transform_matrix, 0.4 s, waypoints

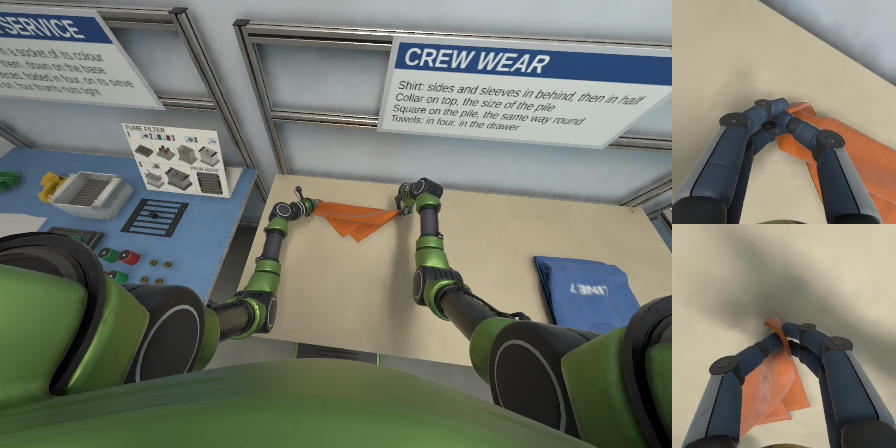R 671 -225 863, 0 0 -100, -87 -48 0, 0, tips 0 -10 145, 12 6 146, -12 6 147. L 673 179 863, 67 -1 -74, 24 -94 23, 0, tips 0 -4 142, 12 -4 147, -12 4 142. Base. Head 6 60. Camera 101 7 1698, 49 5 -87, 10 -100 0
right matrix: 0.485 -0.875 0.004 0.671 -0.875 -0.485 -0.004 -0.225 0.006 -0.002 -1.000 0.863; gripper: 0.000; thumb: 0.000 -0.010 0.145; index: 0.012 0.006 0.146; middle: -0.012 0.006 0.147
left matrix: 0.698 0.245 0.673 0.673 0.339 -0.941 -0.010 0.179 0.630 0.235 -0.740 0.863; gripper: 0.000; thumb: 0.000 -0.004 0.142; index: 0.012 -0.004 0.147; middle: -0.012 0.004 0.142
base: 0.000 0.000 0.000
head: 0.099 1.051

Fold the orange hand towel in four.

right matrix: 0.464 -0.886 0.002 0.674 -0.886 -0.464 -0.004 -0.271 0.004 0.000 -1.000 0.857; thumb: 0.000 0.023 0.123; index: 0.012 -0.019 0.131; middle: -0.012 -0.022 0.130
left matrix: 0.701 0.240 0.672 0.676 0.343 -0.939 -0.022 0.132 0.626 0.246 -0.740 0.858; thumb: 0.000 -0.030 0.122; index: 0.012 0.024 0.130; middle: -0.012 0.020 0.132
head: 0.096 1.051
